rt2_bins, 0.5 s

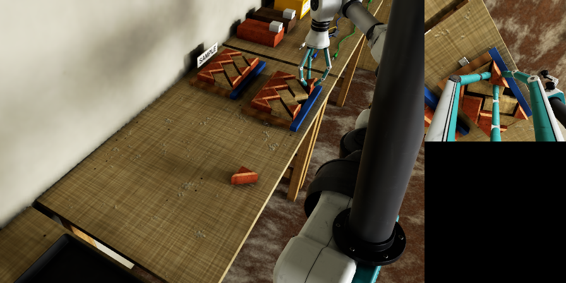R 394 -780 67, -5 2 -100, -57 82 5, 27, tips 0 -18 200, 19 12 201, -17 11 201. Base. Camera 50 309 774, 43 -59 -69, -81 -59 0

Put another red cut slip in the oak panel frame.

0 130 128 124 128 128 128 236 128 128 128 128 128 128 128 128 128 128 128 128
